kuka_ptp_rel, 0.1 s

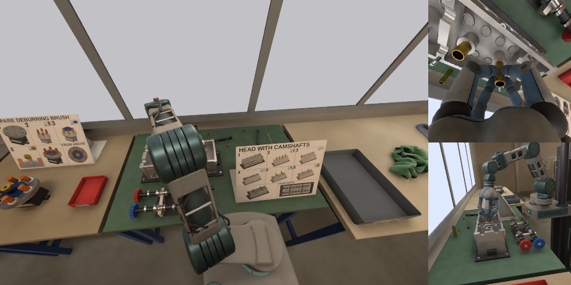R joints -84 64 20 93 -5 56 -54, 494 341 182, 16 11 -98, 18 97 14, 17, tips 0 -17 157, 17 0 157, 0 19 157, -18 0 157. Torso joints 574. Base. Head -6 49. Camera 18 155 744, 66 -7 -75, -10 -99 0

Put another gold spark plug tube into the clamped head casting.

PTP_REL {A1 -0.08, A2 -0.01, A3 0.65, A4 0.60, A5 0.17, A6 -1.26, A7 -0.11}
GRIP(2.0)
